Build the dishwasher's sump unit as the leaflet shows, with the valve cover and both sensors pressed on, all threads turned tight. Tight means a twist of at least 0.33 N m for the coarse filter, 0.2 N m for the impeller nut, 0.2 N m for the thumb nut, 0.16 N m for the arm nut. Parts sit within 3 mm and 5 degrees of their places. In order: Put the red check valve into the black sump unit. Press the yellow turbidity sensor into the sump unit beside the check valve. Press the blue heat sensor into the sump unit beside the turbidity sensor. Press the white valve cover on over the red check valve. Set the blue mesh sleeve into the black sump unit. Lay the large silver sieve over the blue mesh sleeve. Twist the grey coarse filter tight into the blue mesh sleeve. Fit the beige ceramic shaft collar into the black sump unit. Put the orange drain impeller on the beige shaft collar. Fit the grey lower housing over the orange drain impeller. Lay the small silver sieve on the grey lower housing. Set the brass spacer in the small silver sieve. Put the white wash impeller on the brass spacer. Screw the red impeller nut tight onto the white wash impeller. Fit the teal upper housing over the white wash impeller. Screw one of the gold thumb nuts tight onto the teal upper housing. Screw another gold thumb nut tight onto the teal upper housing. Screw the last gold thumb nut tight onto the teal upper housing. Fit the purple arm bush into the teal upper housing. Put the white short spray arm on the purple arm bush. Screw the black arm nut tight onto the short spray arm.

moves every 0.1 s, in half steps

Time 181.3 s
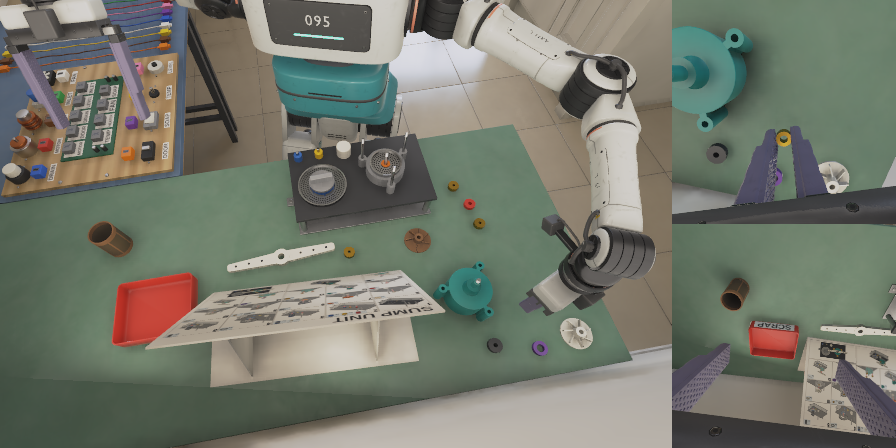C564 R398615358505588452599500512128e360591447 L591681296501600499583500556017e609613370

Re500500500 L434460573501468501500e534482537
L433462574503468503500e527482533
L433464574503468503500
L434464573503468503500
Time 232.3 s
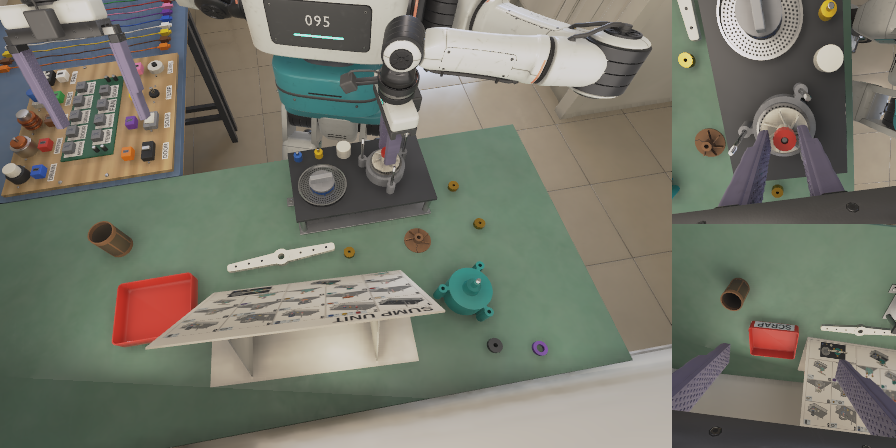C564 R398615358505588452599500512128e360591447 L524659371500600500470500595034e599595363

L500500500500416500500
L500500500500440500480
L500500500500464500500
L500500500500482500500
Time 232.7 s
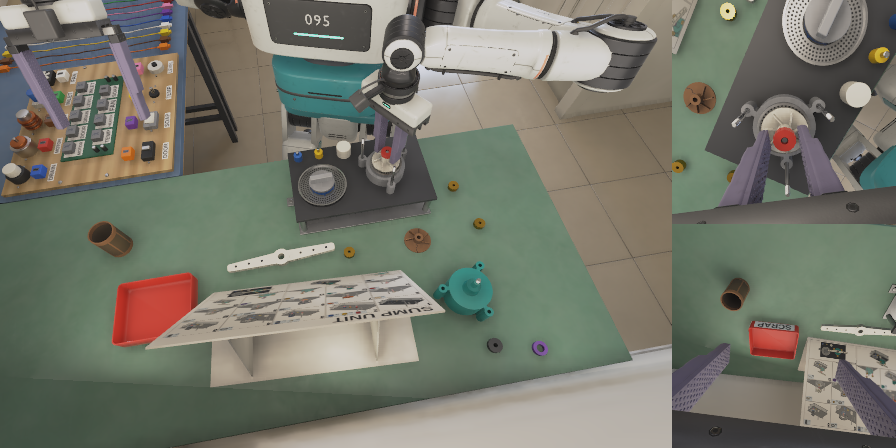C564 R398615358505588452599500511128e360591447 L524659371500600500429500570034e599594364

L500500500500492500500
hold
hold
hold
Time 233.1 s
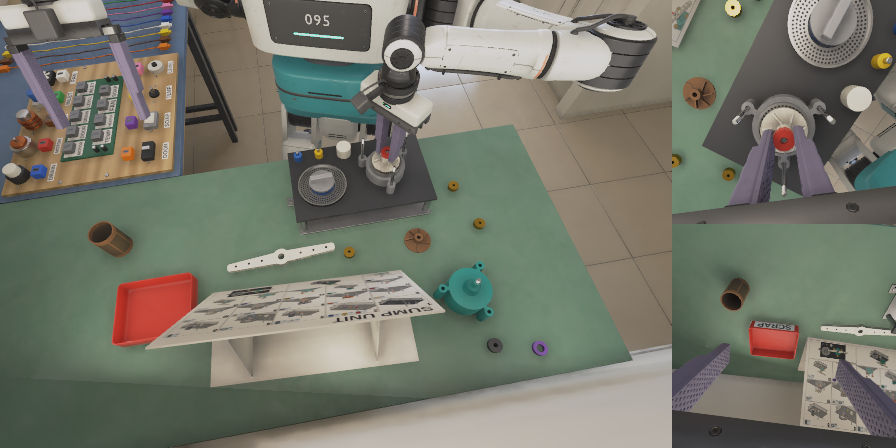C564 R398615358505588452599500511128e360591447 L524659372500600500426500568023e599593364

hold
L501500499500540500500
L501500499500578500500e499506499
L501500499500590500500
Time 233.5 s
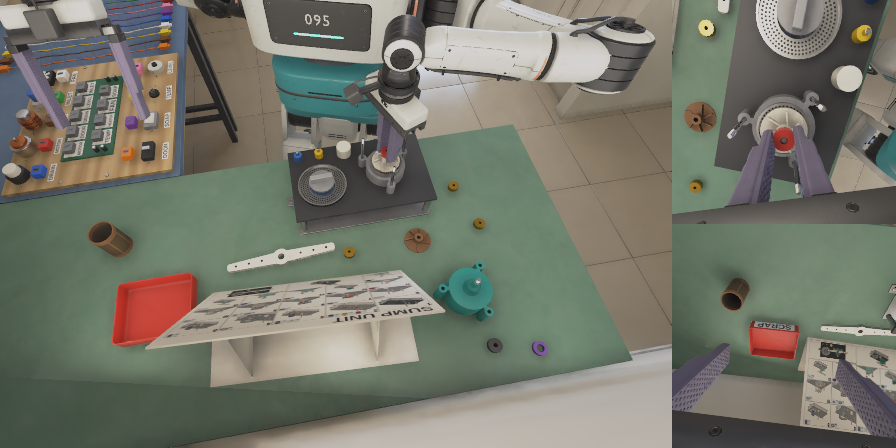C564 R398615358505588452599500512128e360591447 L524659372500600500456500590023e599594364

L501500499500586500500
L501500499500566500500
L501500499500544500500
L501500499500534500500
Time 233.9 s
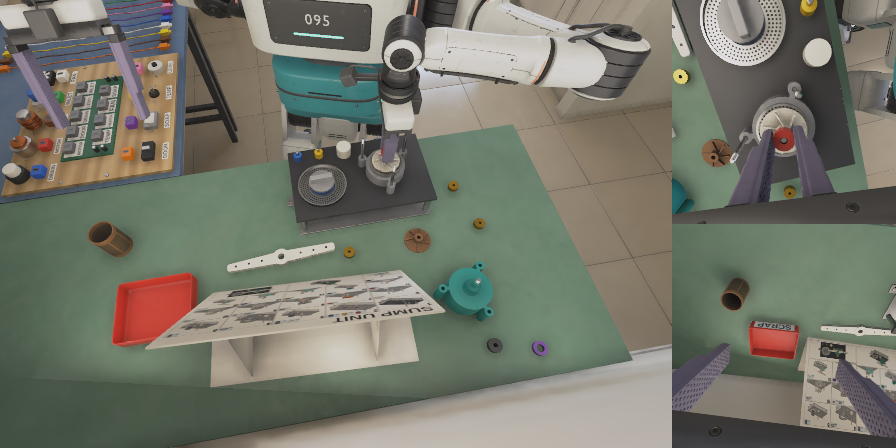C564 R398615358505588452599500512128e360591447 L524659372500600500498500600023e599597363

L501500499500532500500
L501500499500530500500
L501500499500530500500e499498501
L501500499499530499500
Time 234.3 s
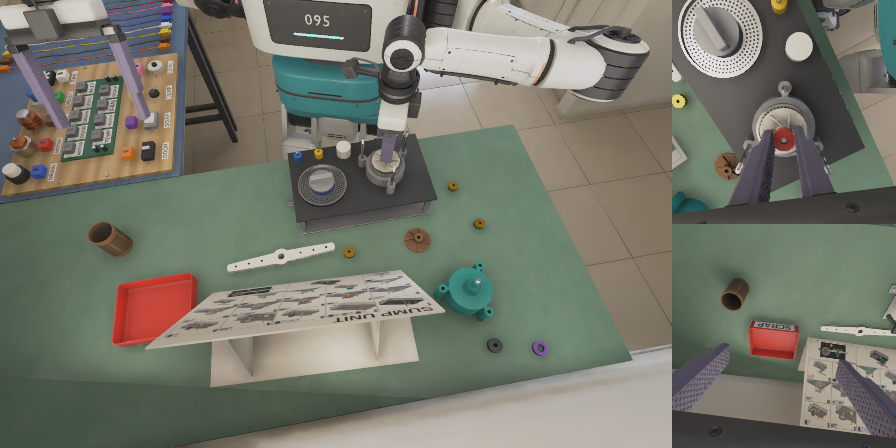C564 R398615358505588452599500512128e360591447 L524659372500600500521500598023e599597363

L501500499499530499500
L501500499500532500500
L501500499500532500500
L501500499500530500500
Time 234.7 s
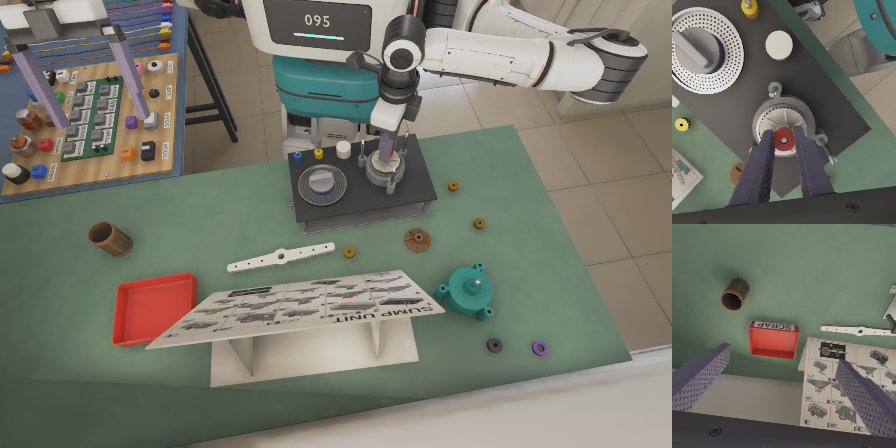C564 R398615358505588452599500512128e360591447 L524659372500600500543500590023e599598363

L501500499500534500500
L501500499500556500500
L501500499500576500500e499504499
L501500499500574500500
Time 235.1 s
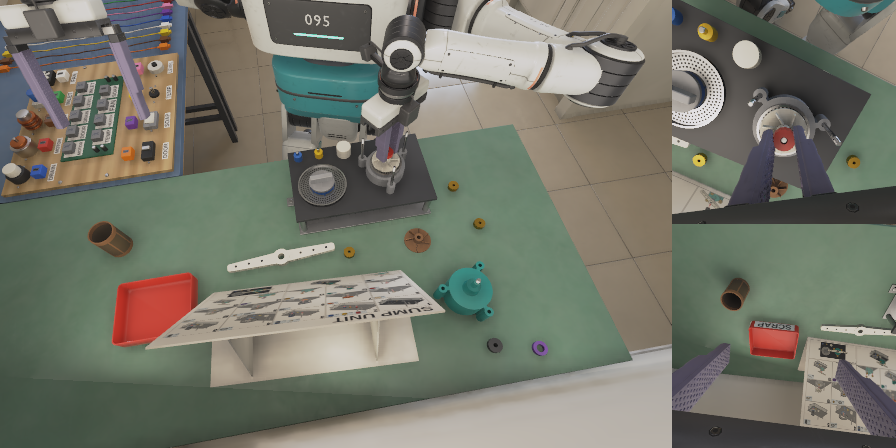C564 R398615358505588452599500512128e360591447 L524659372500600500578500563023e598599362

L500500497500562500500
L500500497500554500500
L500500497499554501500
L500500497499554501500
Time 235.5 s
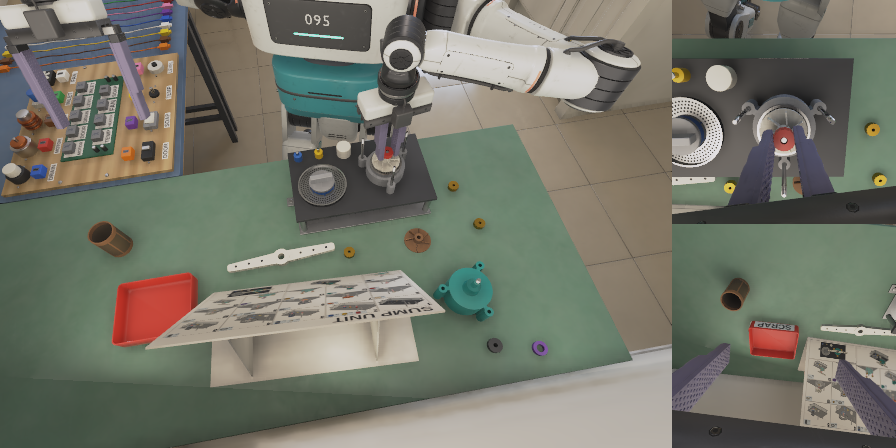C564 R398615358505588452599500512128e360591447 L524659372500600500597500526023e598601362

L500500497500550500500
L500500497500538500500
L500500500500496500500
hold
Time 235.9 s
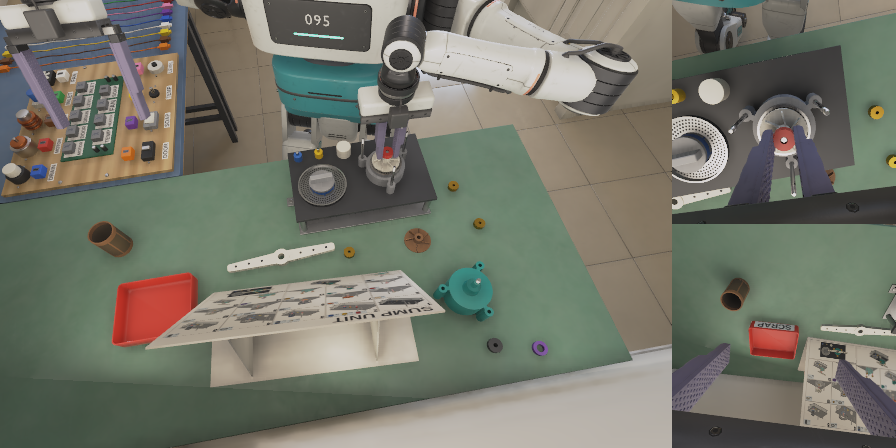C564 R398615358505588452599500511128e360591447 L524659372500600500599500513023e598602361

hold
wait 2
L500500500500498500513
hold
hold
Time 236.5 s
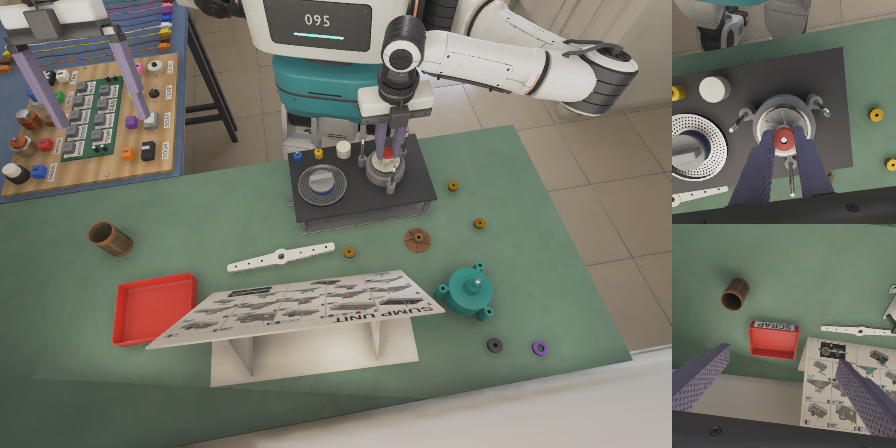C564 R398615358505588452599500512128e360591447 L524659372500600500599500514029e598602361

hold
hold
hold
L500478500
L501454496500500500504
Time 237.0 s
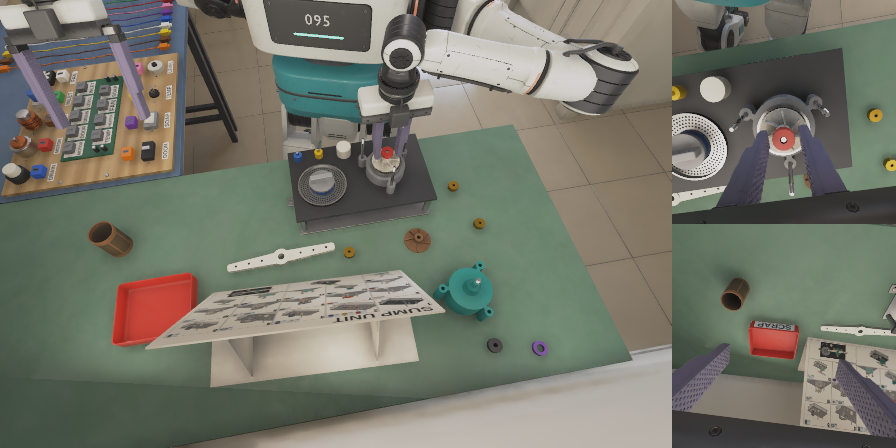C564 R398615358505588452599500512128e360591447 L524657372500600500599500515036e598602361

L509436483500498500500
L519434468500496500509
L534460444500492500500
L546494424500488500510e535512527
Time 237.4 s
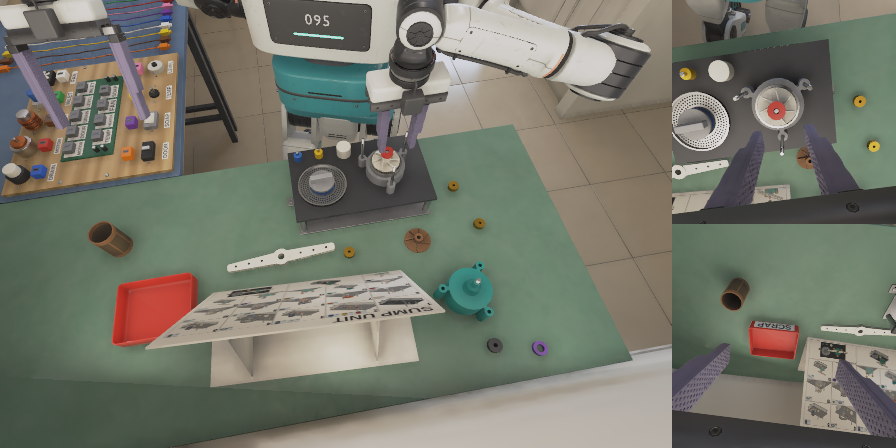C564 R398615358505588452599500512128e360591447 L528645364500600500598500518049e601598364

L549522416500486500500e535520527
L549534416499486499509
L549540416499486499500
L549542416499488499509
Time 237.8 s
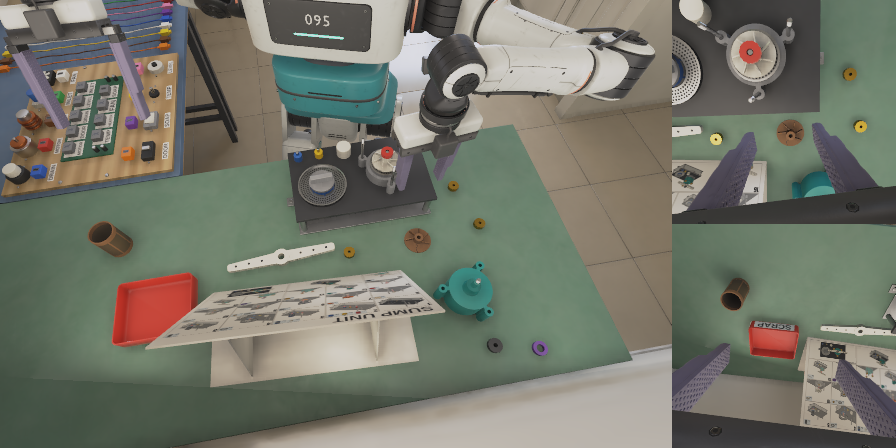C564 R398615358505588452599500512128e360591447 L539651346500600501596500528068e607603369

L547542417499488499500
L547542417497486500509
L546542415497486500500
L547542414497488500509
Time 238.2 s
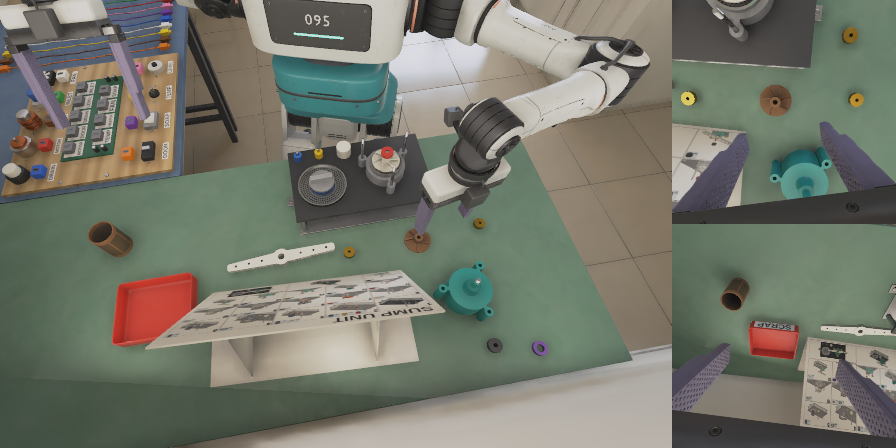C564 R398615358505588452599500512128e360591447 L549660328499600501593500538086e609608370

L547542414499488499500
L547542417497486497507
L543538421496488499500
L537534430497490500504e486504483
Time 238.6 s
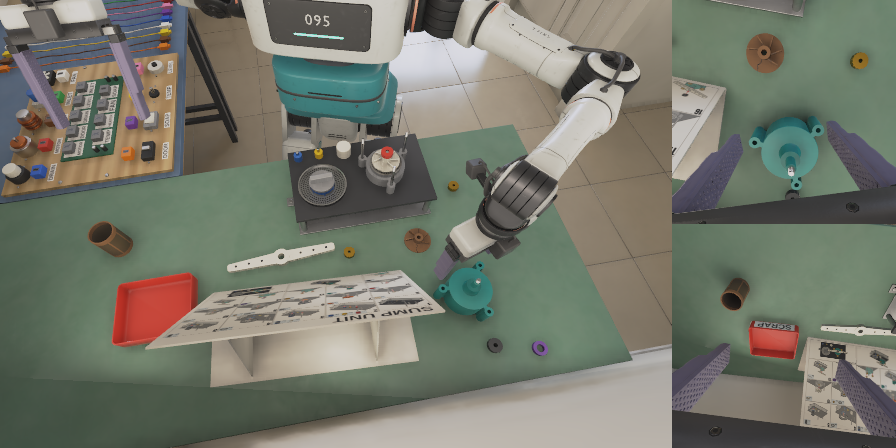C564 R398615358505588452599500511128e360591447 L560669310500600501589500546102e606611368

L529528444497492500500
L520520461499494499500
L509510480
hold
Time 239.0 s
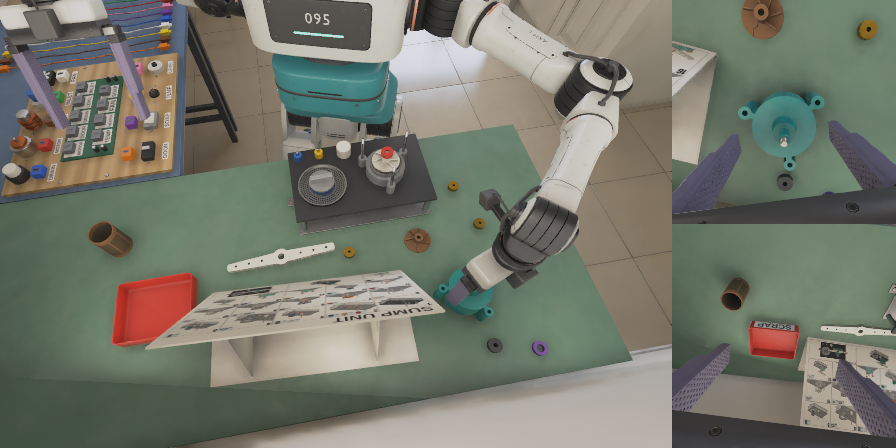C564 R398615358505588452599500511128e360591447 L564673301500600501586500550106e603611365

L500500500497500500500
hold
hold
L497520500
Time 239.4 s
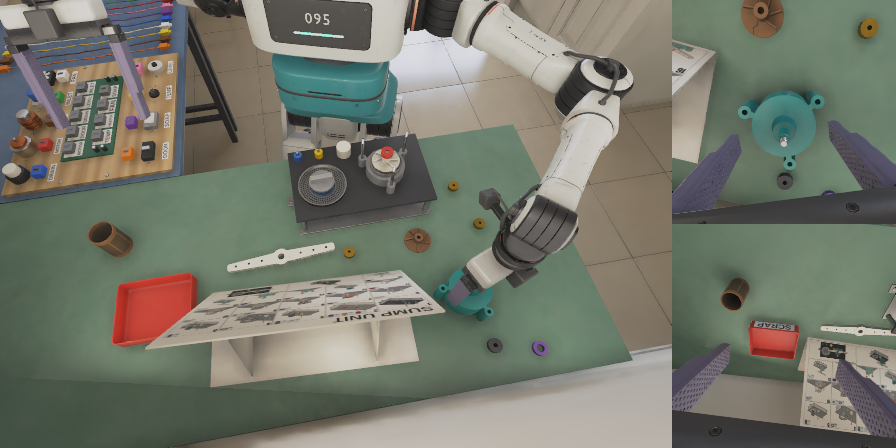C564 R398615358505588452599500511128e360591447 L564673301500600500586500550106e604611365

L497540503
L499552504
L501552501
L500546500
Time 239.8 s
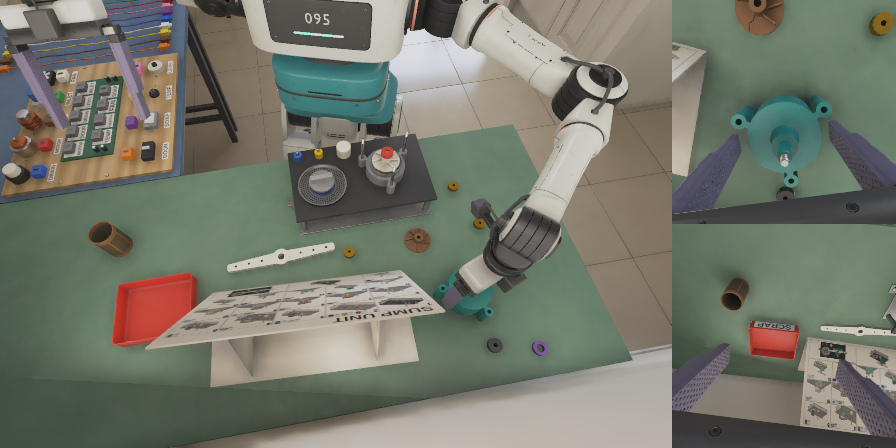C564 R398615358505588452599500512128e360591447 L564683302500600500586500550106e604615366

L500538500
L500520500
L500506500
hold
L500500500500500500469
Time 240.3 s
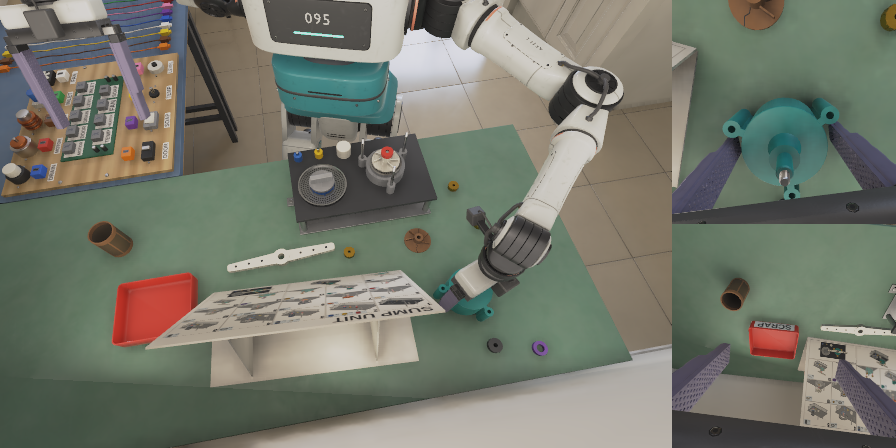C564 R398615358505588452599500512128e360591447 L564688302500600500586500550106e604617366

hold
hold
hold
hold
hold
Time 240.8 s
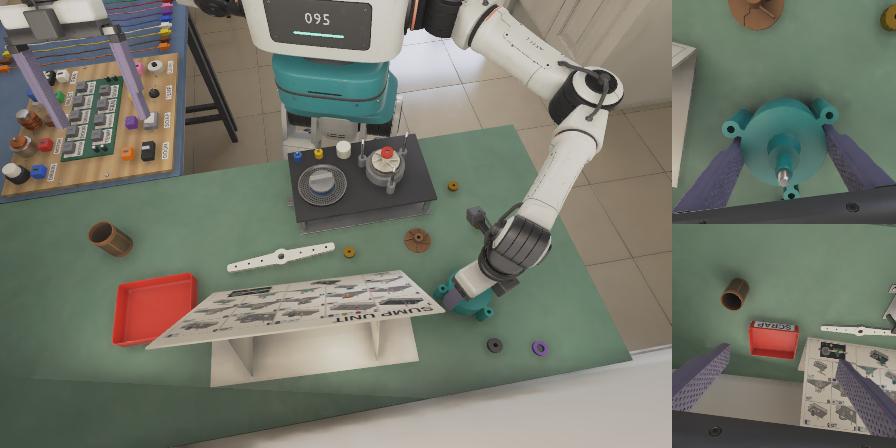C564 R398615358505588452599500512128e360591447 L564688302500600500586500550087e604617366

hold
hold
L500478500
L500454500
L500430500
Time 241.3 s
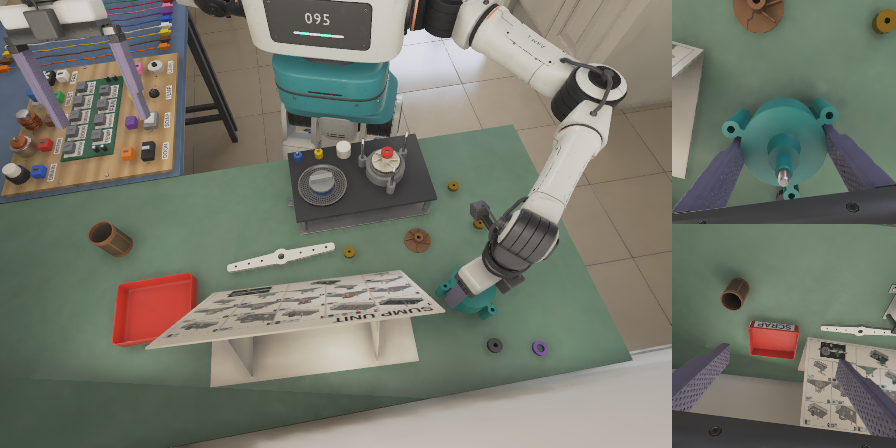C564 R398615358505588452599500511128e360591447 L564682302500600500586500550087e604615366

L497416503500498500500
L491408511500492500500
L487406524501484499500
L477416542501470499500
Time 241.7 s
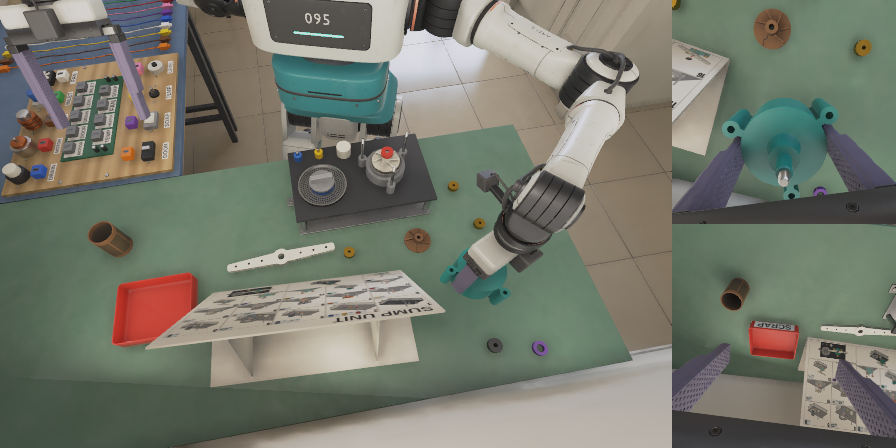C564 R398615358505588452599500511128e360591447 L562662306500600500581500558087e604609366

L467430558500458500500e510472510
L458446572501450501500e513474516
L454458579501446501500e510480513
L453468580501442501500
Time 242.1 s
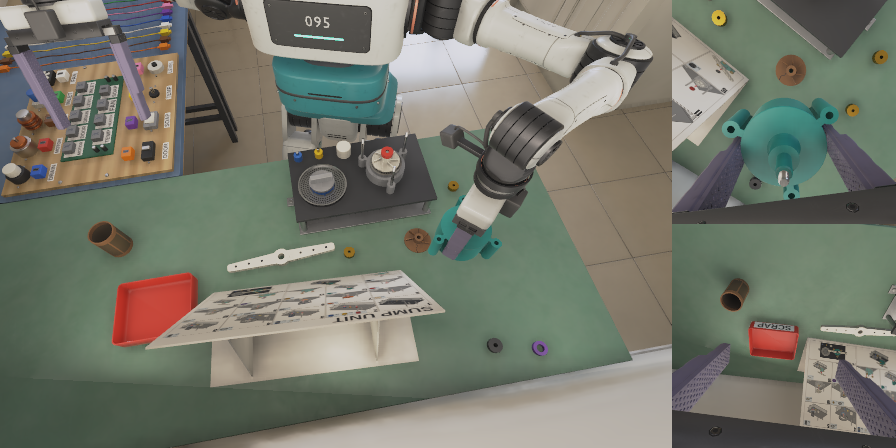C564 R398615358505588452599500512128e360591447 L553650321501600499553501584087e607604369

L451468582501442501500
L453470583501442501500
L453470583501442501500
L451470582503440503500
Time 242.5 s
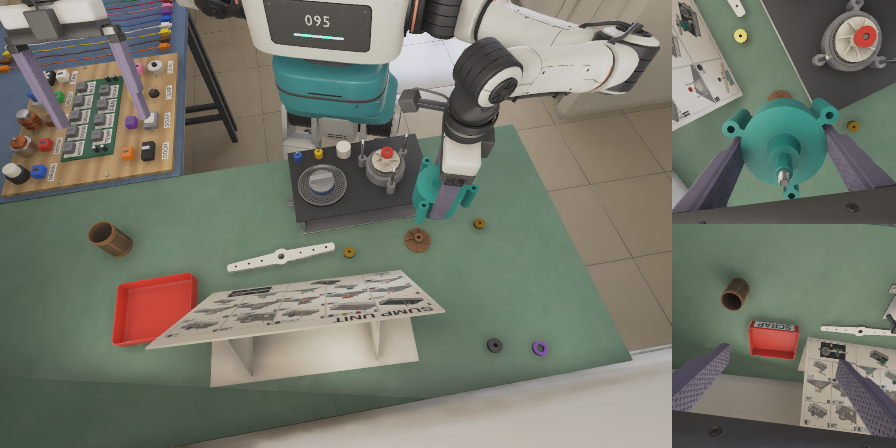C564 R398615358505588452599500512128e360591447 L543644339500600498512501599087e608601370

L451470582504440501500
L450470583503442500500
L450470583501442501500
L450474583501442501500e475454491
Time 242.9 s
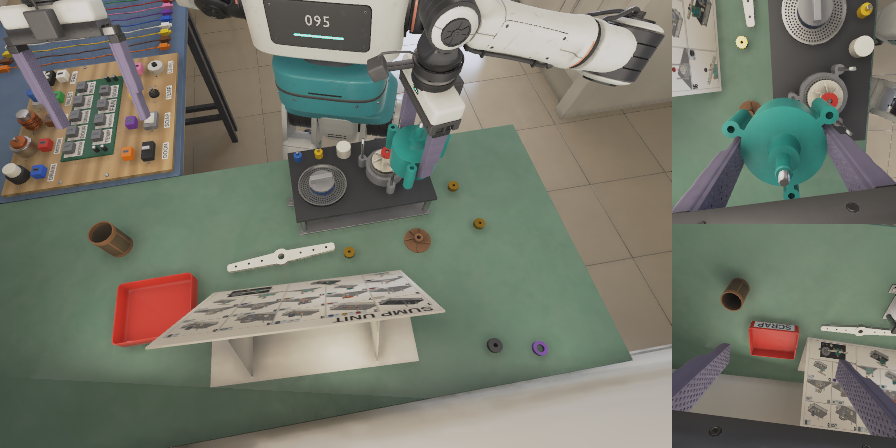C564 R398615358505588452599500511128e360591447 L533637357500600499468501595087e604594368

L453484580501442501500
L457506570501450501500
L466530556503460503500
L480540534503476503500
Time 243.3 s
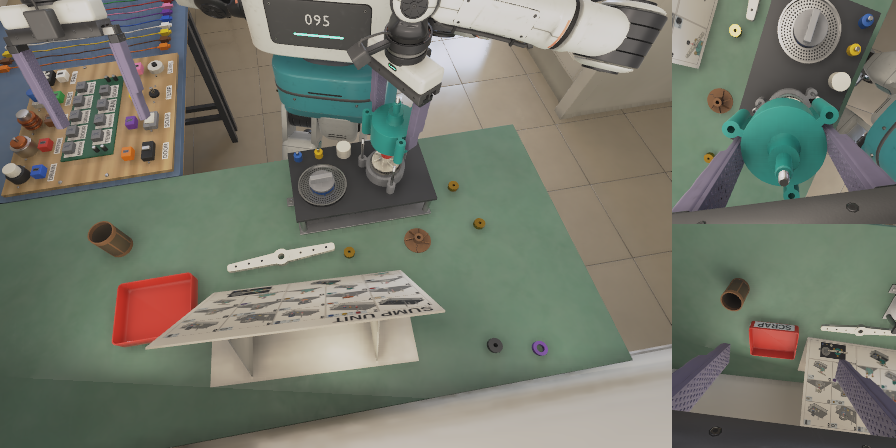C564 R398615358505588452599500511128e360591447 L525640371500600499438501578087e598587366

L491538514
L497522503
hold
hold
hold
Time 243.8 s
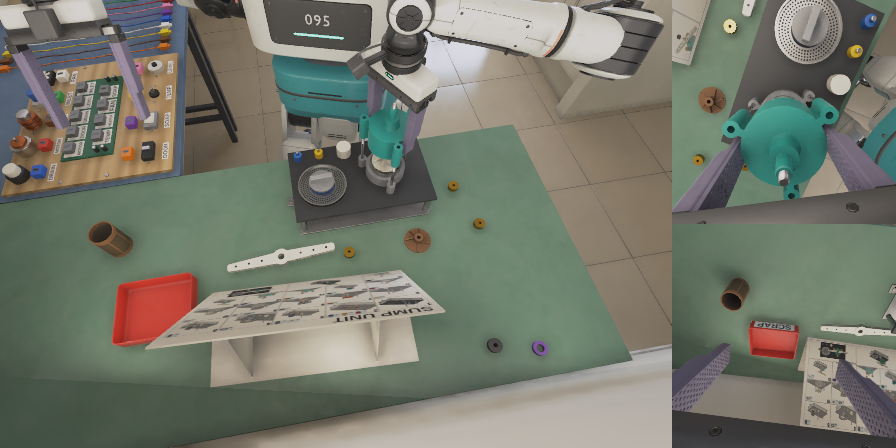C564 R398615358505588452599500512128e360591447 L524644372500600500437500577087e598589365

L500502500
L499506501
L499508501500498500500
L500510500
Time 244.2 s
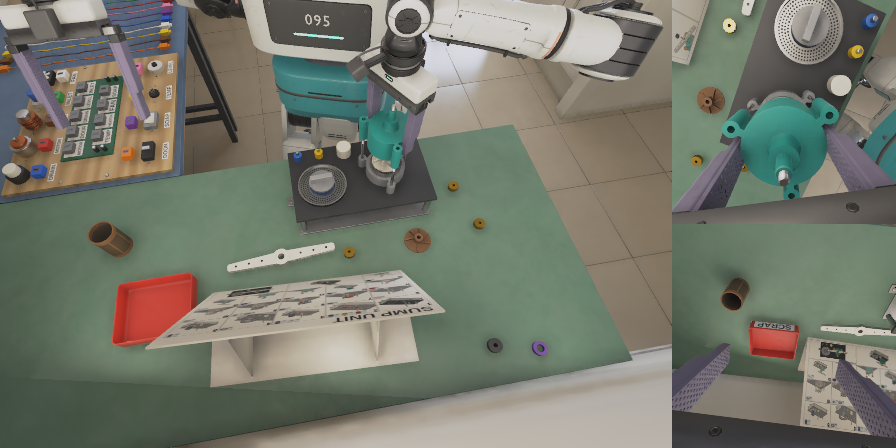C564 R398615358505588452599500512128e360591447 L524645372500600500436500577087e598589365

L500510500
L500510500
L500510500
L500512500
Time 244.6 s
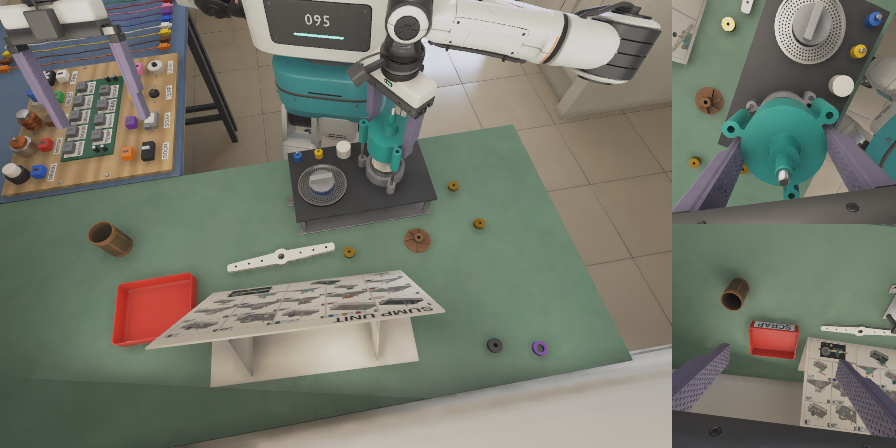C564 R398615358505588452599500512128e360591447 L524648372500600500436500577087e598591364

L500512500
L500510500
L499508499
L500504497
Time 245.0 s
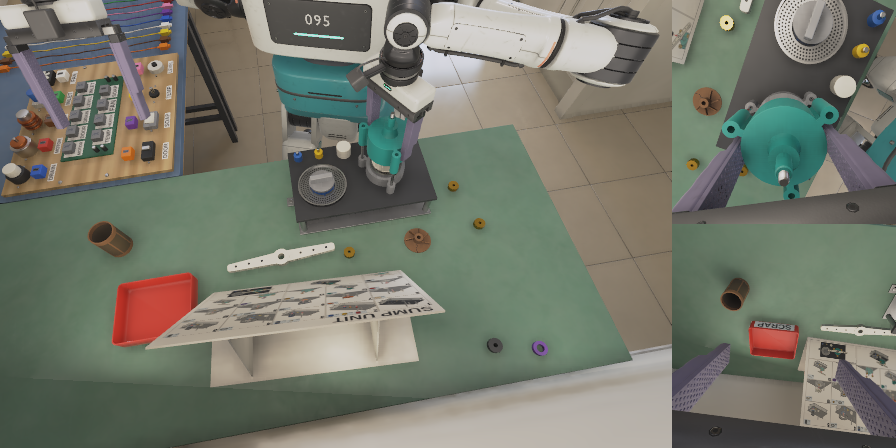C564 R398615358505588452599500512128e360591447 L524650372500600500436500577087e598592364

hold
L501504499
L503504500
L501504501
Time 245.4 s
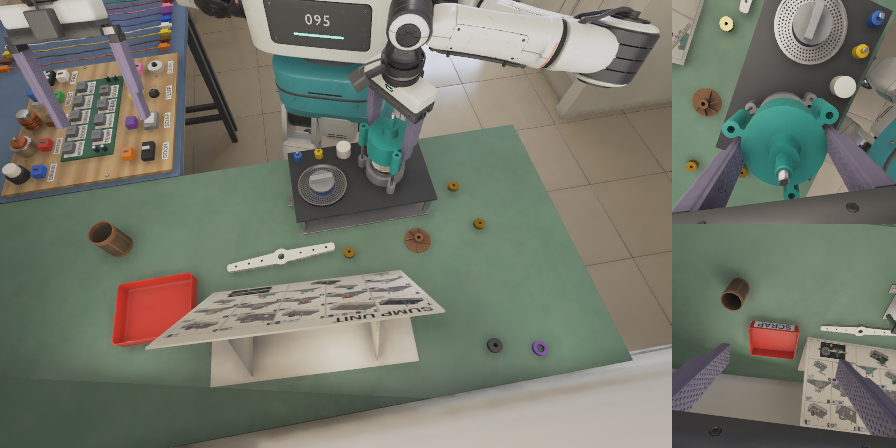C564 R398615358505588452599500512128e360591447 L524650372499600500436499577087e599592365

L500504503500500497500
hold
L499504501
L497506500
hold
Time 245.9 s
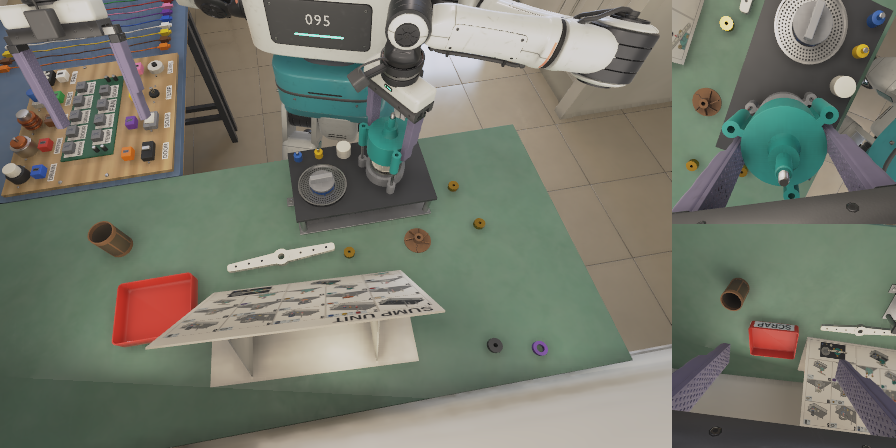C564 R398615358505588452599500512128e360591447 L524650372499600500436499577087e599592364

L500508500
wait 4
L501506501
hold
L501508501
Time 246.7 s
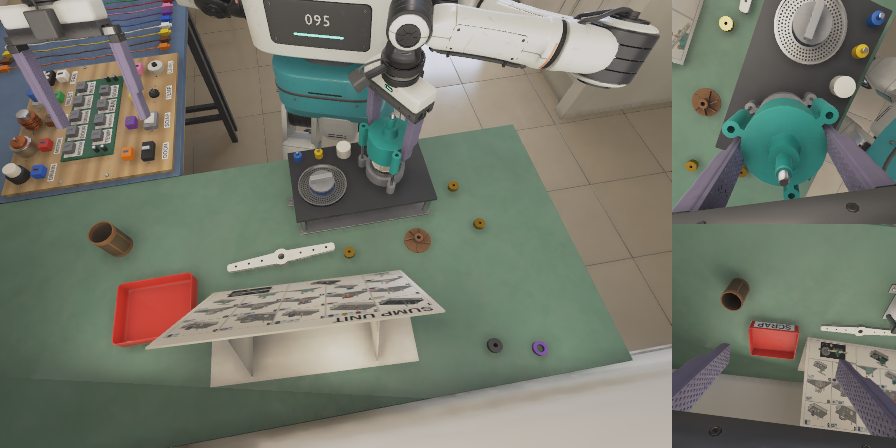C564 R398615358505588452599500511128e360591447 L524650372499600500436499577087e599592365

L501510501
L501510499
hold
L503510500
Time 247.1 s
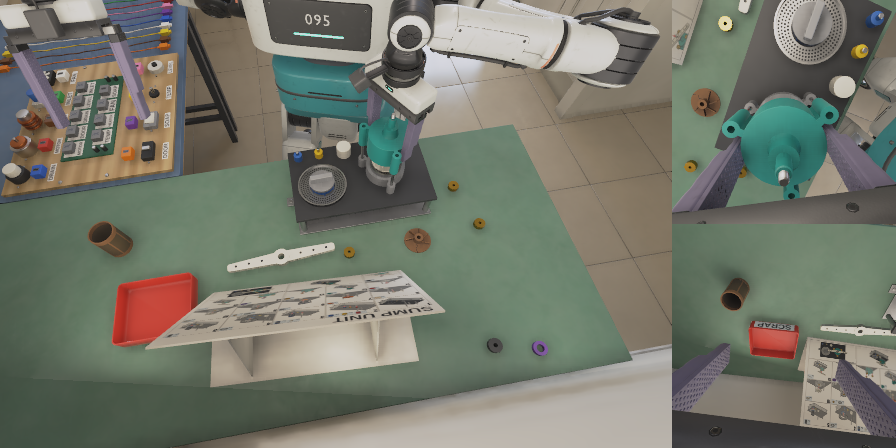C564 R398615358505588452599500512128e360591447 L524650372498600501436498577087e599593365

L504512501
L503512503
hold
L500512503
hold
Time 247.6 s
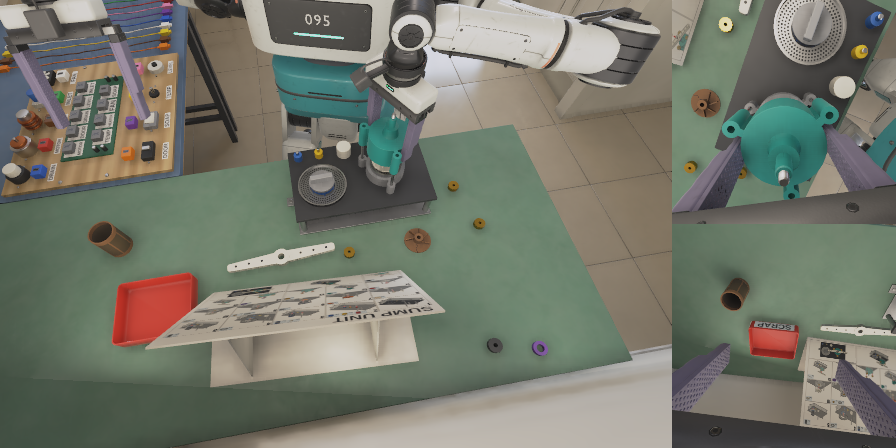C564 R398615358505588452599500512128e360591447 L524650372497600500436498577087e600593365

L499514501
hold
L500516500
L501516501
hold
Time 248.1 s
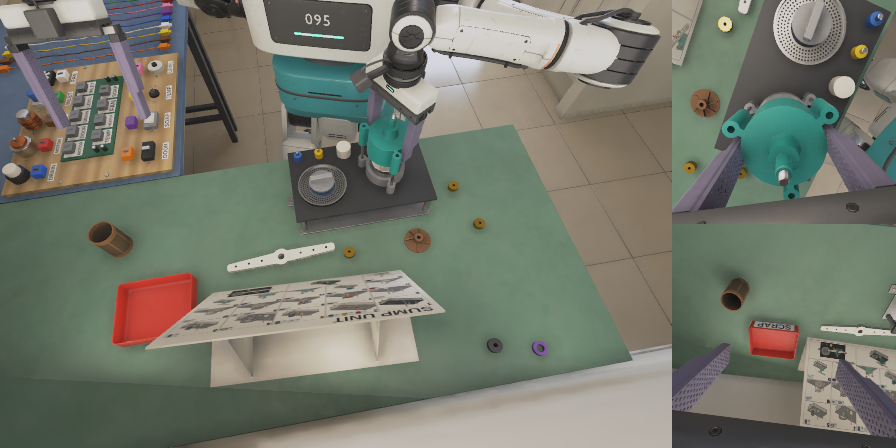C564 R398615358505588452599500512128e360591447 L524650372497600501436498577087e600593365

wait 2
L501514501497502494500
hold
L501516501
L503518500
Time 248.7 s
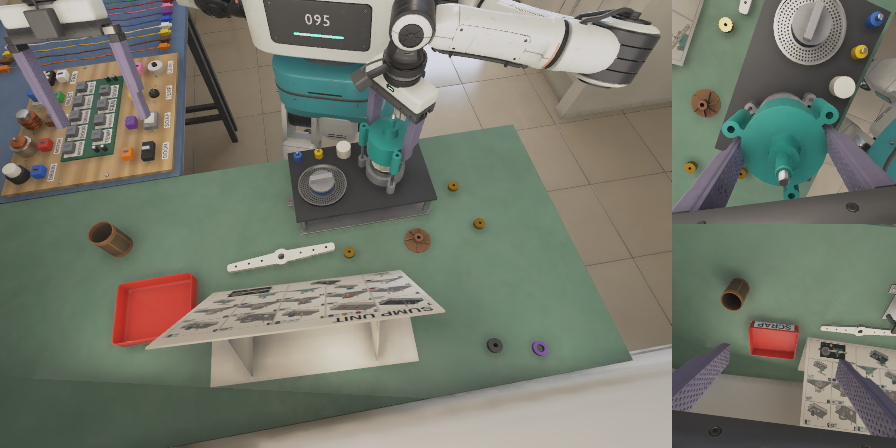C564 R398615358505588452599500512128e360591447 L524650372497600500436498577087e600593365

L501518499
L500508497
L503498500
L504498501500500500500
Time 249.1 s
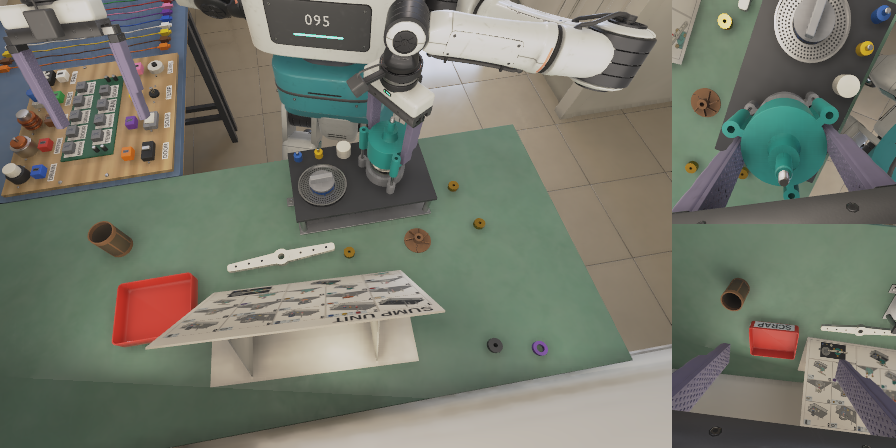C564 R398615358505588452599500511128e360591447 L524652372500600500437500577087e599593364

L503500503
L501502504
L499502504
hold
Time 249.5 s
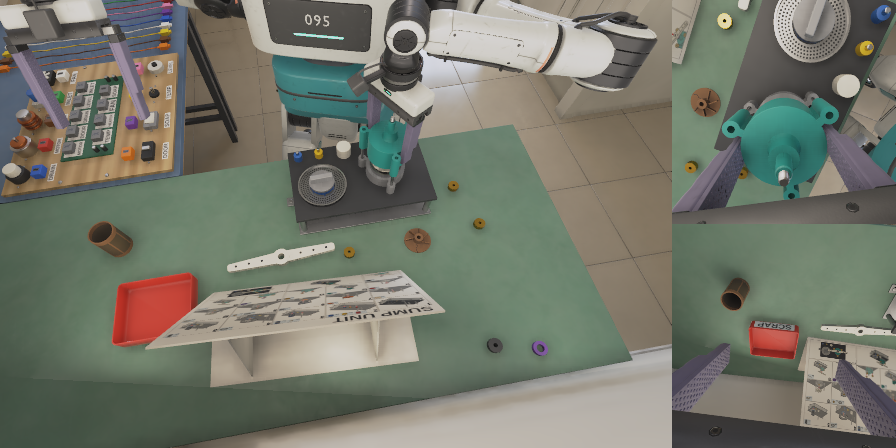C564 R398615358505588452599500512128e360591447 L524653372500600499437501577087e599593364

L497500500
L499502499
L501502499
hold
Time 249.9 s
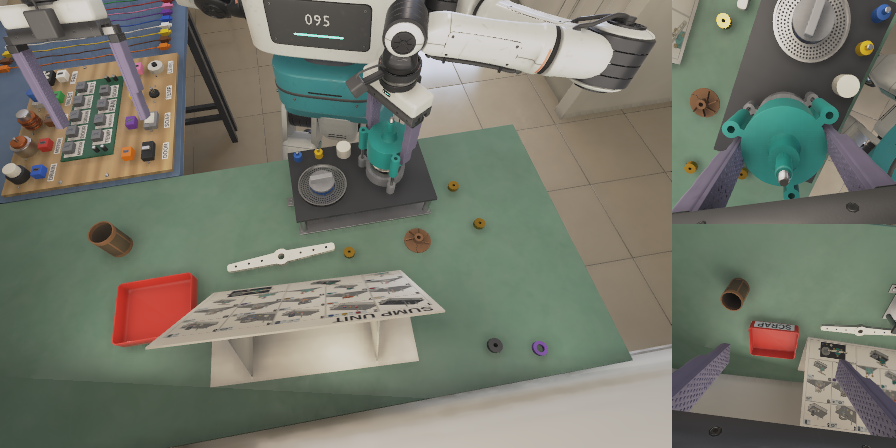C564 R398615358505588452599500512128e360591447 L524653372500600500437500578087e598593364

hold
hold
L500512500
L501526501
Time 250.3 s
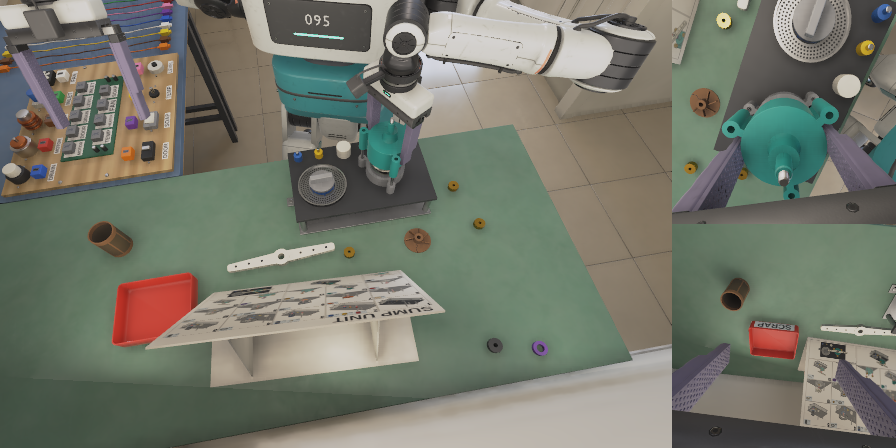C564 R398615358505588452599500512128e360591447 L524654372500600500437500578087e599594364

L501534501
L500536500e501510499
L500532500
L500522500
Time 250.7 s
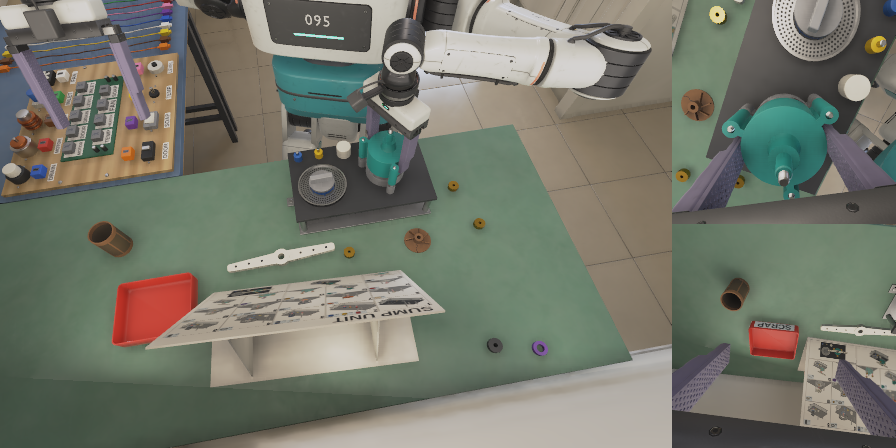C564 R398615358505588452599500512128e360591447 L524661372500600500437500577087e599597363

L500512500
hold
hold
L500500500
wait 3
L500500500500500500512
hold
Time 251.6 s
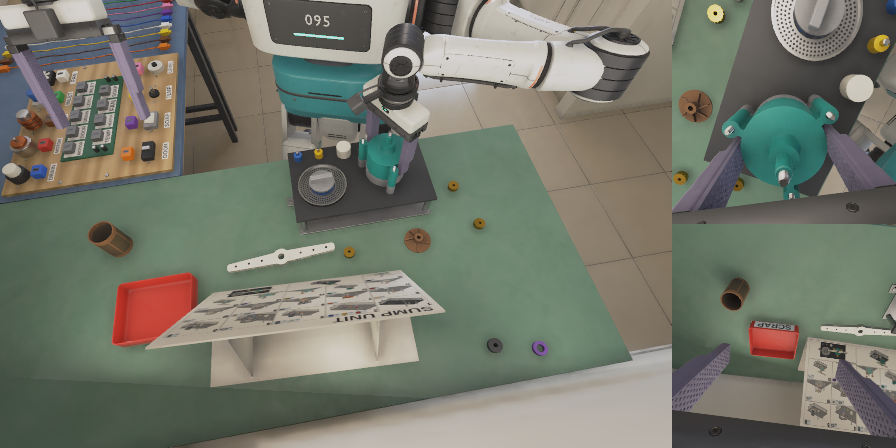C564 R398615358505588452599500512128e360591447 L524663372500600500437500577087e599598363

hold
hold
hold
hold
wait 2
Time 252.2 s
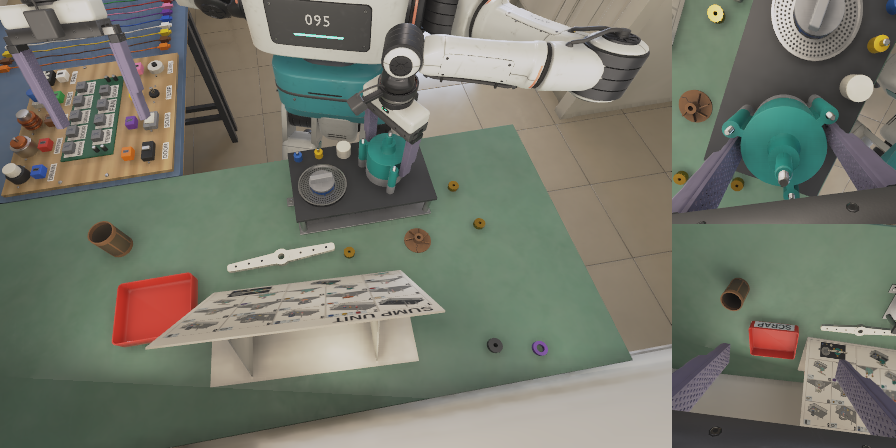C564 R398615358505588452599500512128e360591447 L524663372500600500437500577099e599598363

L500478500
L500452500
L500428500
L497414494500502500491
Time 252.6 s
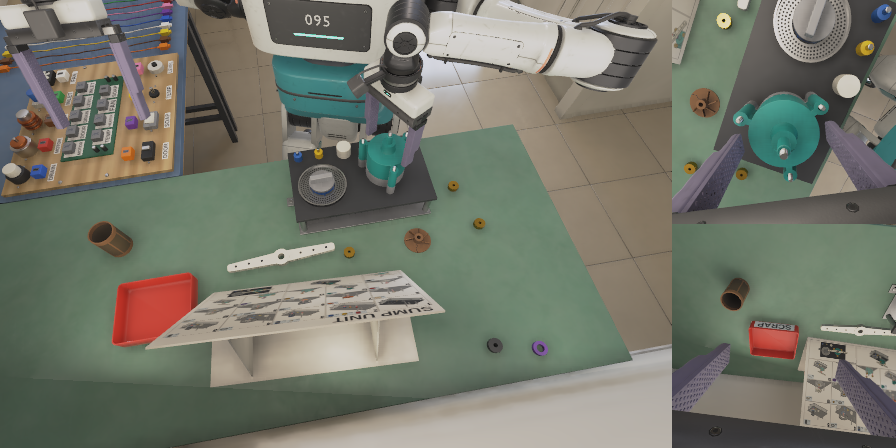C564 R398615358505588452599500512128e360591447 L524651372500600500437500578099e599593364

L486420472500504500500
L476444447501508499480
L467494429501512499500e465500476
L461538421500514500489e465514473
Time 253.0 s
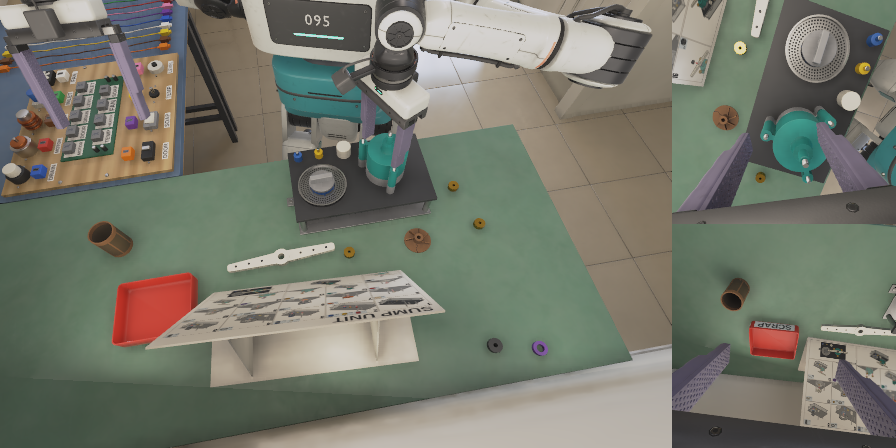C564 R398615358505588452599500511128e360591447 L518643360500600501443500582069e593589361

L462560419500514500500e465528470
L464566421499512501490
L461568421497512500500
L464568421497512500490
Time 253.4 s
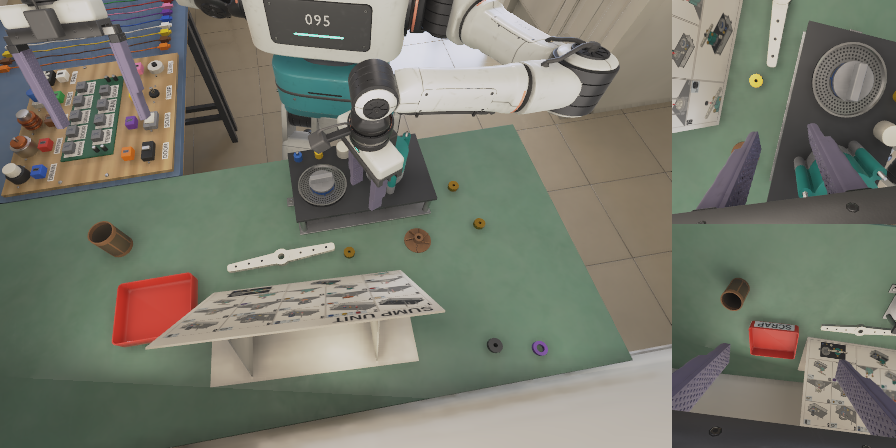C564 R398615358505588452599500511128e360591447 L510657342501600501451499587048e585596355

L464572423499512501500
L468578430499512501496
L474582445497510500500
L481582460496506501500
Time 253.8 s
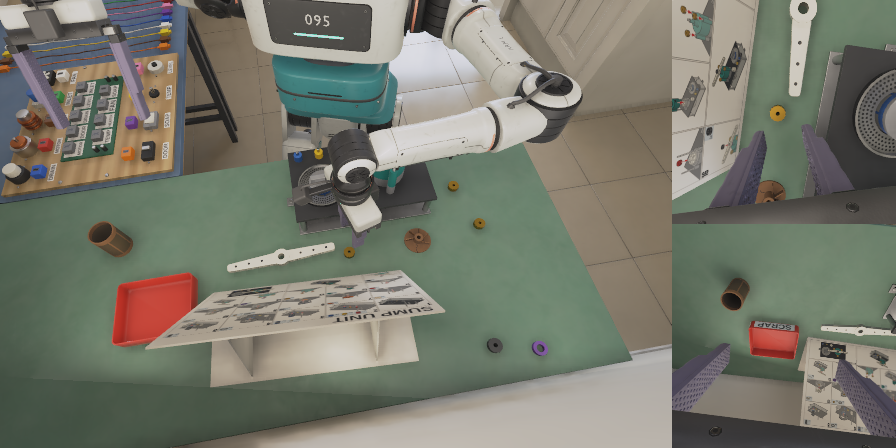C564 R398615358505588452599500511128e360591447 L504674329501600501458499591044e576604350

L489568477
L496550490499502501500
L500526497
hold
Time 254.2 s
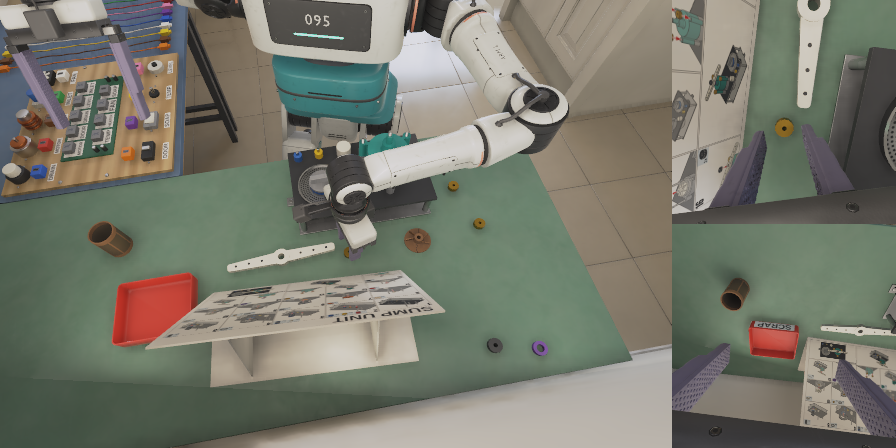C564 R398615358505588452599500512128e360591447 L503682327500600501459500591044e574610349

hold
L500522500
L499544501
L499550501
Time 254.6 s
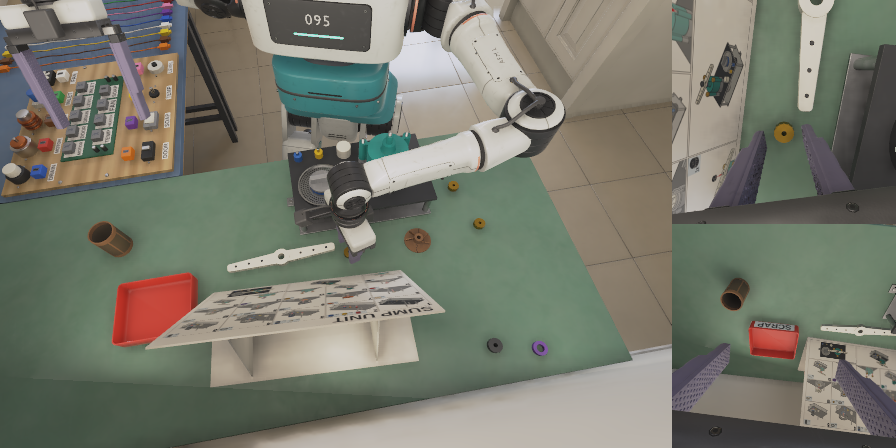C564 R398615358505588452599500512128e360591447 L503688327500600500459500591044e574612349

L500542500
L500524500
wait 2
L500500500500500500468
hold
